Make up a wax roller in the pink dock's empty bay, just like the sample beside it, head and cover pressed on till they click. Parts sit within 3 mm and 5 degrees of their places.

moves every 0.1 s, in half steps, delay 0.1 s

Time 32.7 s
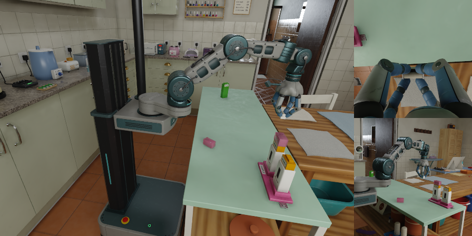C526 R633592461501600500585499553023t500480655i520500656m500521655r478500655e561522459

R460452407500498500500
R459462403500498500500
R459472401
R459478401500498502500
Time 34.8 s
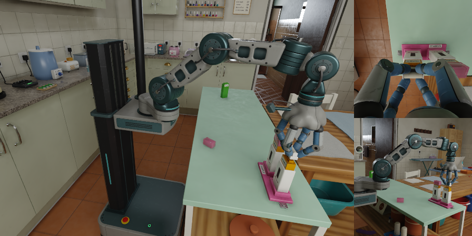C526 R598589378500600500582500557023t500480655i521500656m500522655r478500655e537519417

R498516500
R498518500
R500516500
R500518500
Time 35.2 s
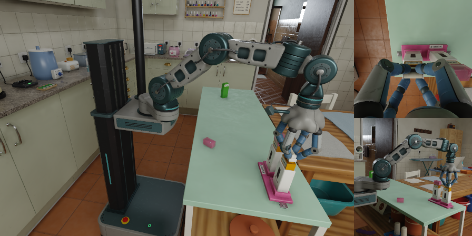C526 R598591378500600500582500557023t500480655i521500656m500522655r478500655e537519417

R500524500
R500530500
R500532500
R500528500
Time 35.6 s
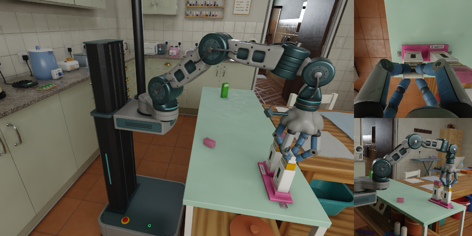C526 R598593378501600499582500557023t500480655i520500655m500522655r478500655e537519417

hold
R502518500
R502508500
R500498500
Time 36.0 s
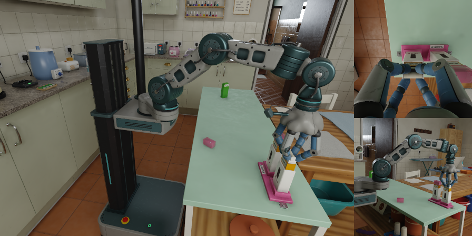C526 R598593378501600500582500557023t500480655i521500655m500522655r478500655e537519417

R500490500
R500488500
hold
hold
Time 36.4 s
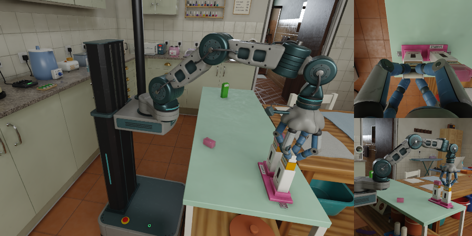C526 R598592378500600500582500557023t500480655i521500656m500522655r478500655e537519417

hold
R500504500
R500510500t500519489i470500481
R500510500t500510494i481500489m500481489r520500489
Rt500491500i504500499m500503499r497500499
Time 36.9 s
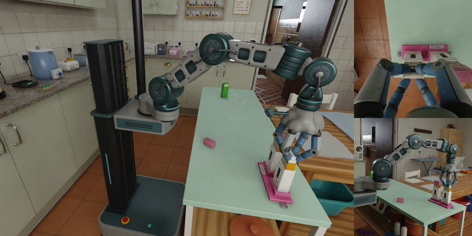C526 R598593378500600500582500557023t500480655i521500656m500522655r478500655e537519417

Rt500481502i521500502m500520502r481500502
Rt500478502i525500502m500524502r477500502
Rt500481502i523500502m500523502r478500502
Rt500492501i510500501m500510501r490500501
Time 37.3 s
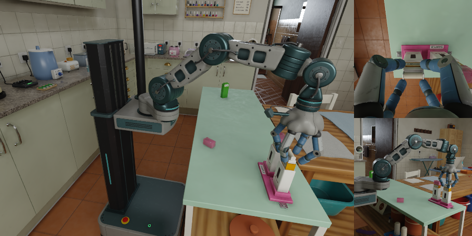C526 R598593378500600500582500557059t500461657i539500657m500539657r461500657e537519417

R500498500i502500500m500502500r498500500
R500482500
R498462502500498500500r501500500
R491438511500490500500i499500500
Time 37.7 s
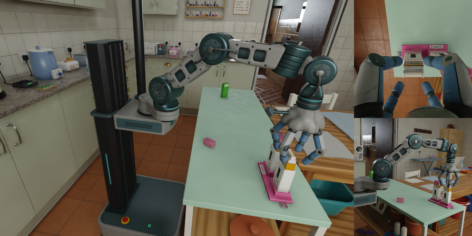C526 R598591378500600500582500557069t500456658i544500657m500544657r456500657e537519417

R482426527500482500500
R464452554500476502500
R445490576500472502500
R436514588502472500500
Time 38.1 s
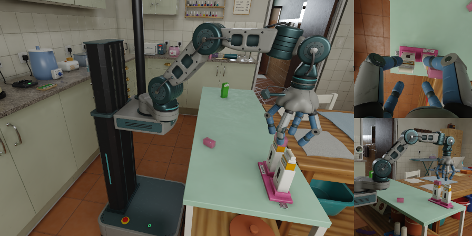C526 R592580386500600499573500568069t500456658i544500657m500544657r456500657e532512422

R434522590502472500500e419460535
R436528590502470502500
R438532588502472502500
R438534588502472500500
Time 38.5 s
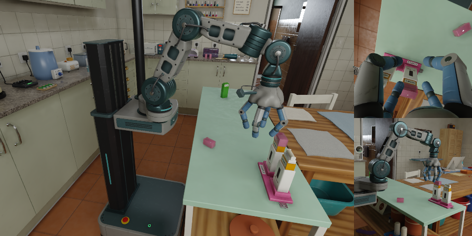C526 R578585406500600499557500582069t500456658i544500657m500544657r456500657e515503431

R438536586502472500500
R438538584502472502500
R440540584502472502500
R440544584502472500500
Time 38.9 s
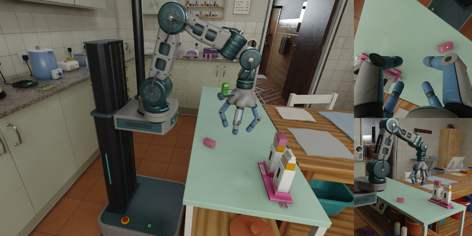C526 R565593424500600500538500592069t500456658i544500657m500544657r456500657e502498437

R440546582502472500500
R442548580500472500500
R445550578500472502500
R454560563502472502500
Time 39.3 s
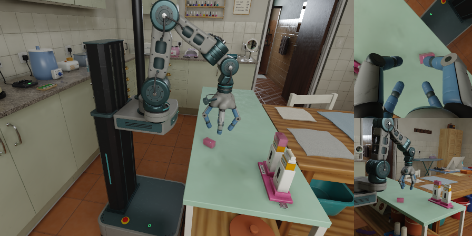C526 R552603442501600499518501598069t500456658i544500657m500544657r456500657e494496441

R469568544502476500500e524510506
R484562523502484500500e530514504
R491546507e530512504
R500524500e518506501
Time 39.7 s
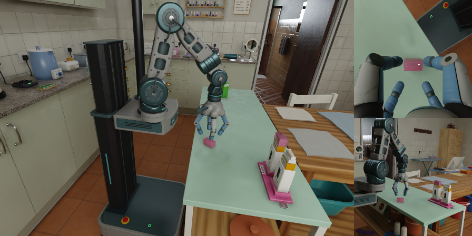C526 R546616450500600500503500600069t500456658i544500657m500544657r456500657e497498443

R502508498500500500500e506502500
Re500500500
hold
hold
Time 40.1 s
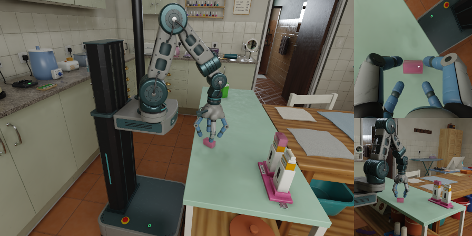C526 R547618450500600500503500600069t500456658i544500657m500544657r456500657e500499443

hold
R502512502
R502524502
R502532502
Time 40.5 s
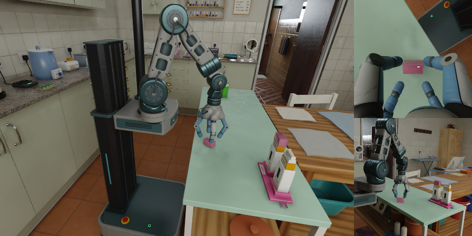C526 R547620450500600500503500600069t500456658i544500657m500544657r456500657e501499443

R502534500
R500534500
R500528500
R500514500
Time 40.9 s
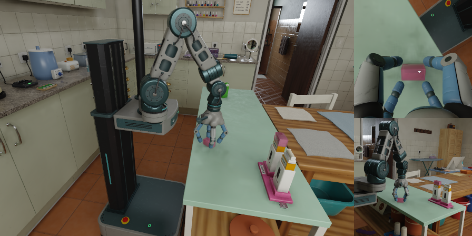C526 R547627450500600500503500600069t500456658i544500657m500544657r456500657e508501444

R500504500
hold
Rt500512500i489500500m500489500r511500500
hold
Rt500513499i488500500m500489500r512500500
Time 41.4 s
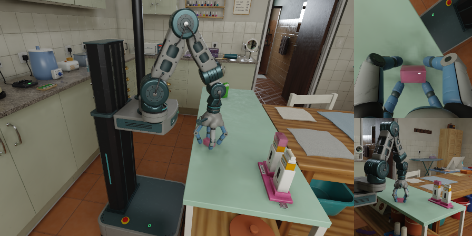C526 R547629450500600500503500600065t500458658i542500657m500542657r458500657e510502444

Ri495500500m500490500r506500500
Rt500501500i495500500m500496500r499500500
Rt500504499i493500498m500494498r507500498
Rt500514494i479500491m500481491r522500491
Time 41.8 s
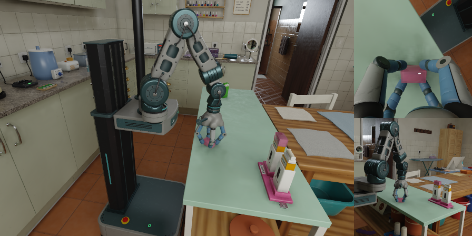C526 R547628450500600500503500600045t500469658i532500658m500532658r466500658e510502444

Rt500523489i468500483m500468483r535500482
Rt500524488i465500480m500466481r536500480
hold
hold
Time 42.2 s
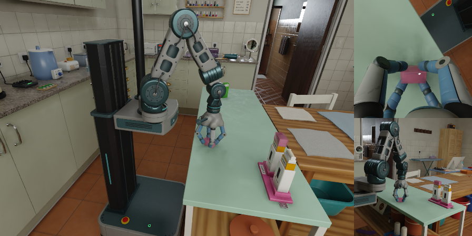C526 R547629450500600500503500600040t500471656i529500656m500530656r470500657e510502444

R500484498500502500500i467500482
R504464494500504500500
R518448477500512500500
R533440456500520500500e459496477
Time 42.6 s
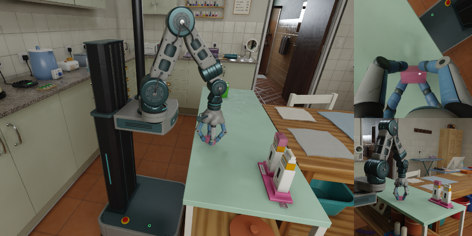C526 R548623449500600500506500600040t500471656i529500656m500530656r470500657e506501444

R544436439500526500500
R547438429500526500500
R555442426500526500500
R555444426500528500500
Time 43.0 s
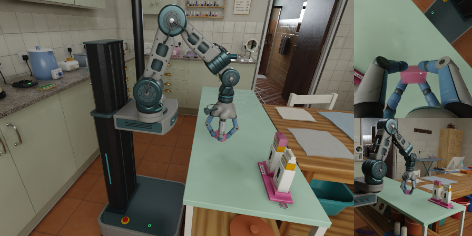C526 R557610436500600500524500597040t500471656i529500656m500530656r470500657e501500439

R553444423500528500500
R555446424500526500500
R555448424498526500500
R555448424498528500500
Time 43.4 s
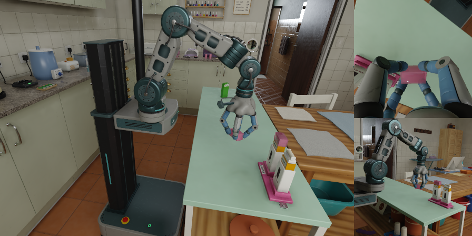C526 R569598419500600501543499590040t500471656i529500656m500530656r470500657e505501434

R557450422500528500500
R557454422500528500500
R558456420498526500500
R560456420498526500500
